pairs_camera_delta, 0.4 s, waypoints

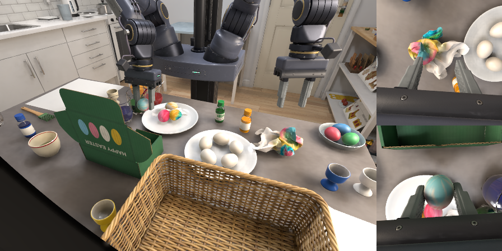R -150 -72 661, -5 89 45, -94 -20 28, 43. L 289 -64 538, 1 89 45, -100 2 -1, 50. Base. Camera 454, -1 -81 -59

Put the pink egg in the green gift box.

R: position x=-89 y=+43 z=-51 rotation rx=-3.0 ry=+1.5 rz=+2.2 grip=-3 | L: position x=-89 y=-18 z=+27 rotation rx=+3.2 ry=+5.7 rz=+3.8 grip=-3 | base forward=+0 left=+0 turn_left=+0.0
